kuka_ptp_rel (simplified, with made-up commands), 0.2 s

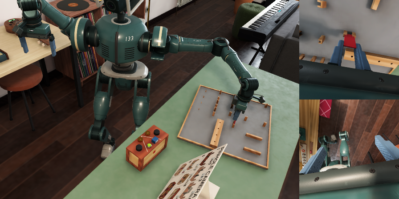R joints -18 139 42 92 -42 100 -148, 393 -276 395, 0 0 -100, 0 -100 0, 110. L joints 75 98 -81 78 -85 85 -126, 299 654 81, -1 -2 -100, 96 -28 0, 25. Torso joints 335. Base. Camera 1289 248 976, -76 -4 -65, -11 99 7

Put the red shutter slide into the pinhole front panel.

L: PTP_REL {A1 1.54, A2 0.30, A3 5.12, A4 0.92, A5 -1.46, A6 6.43, A7 1.01}
L: GRIP(0.0)
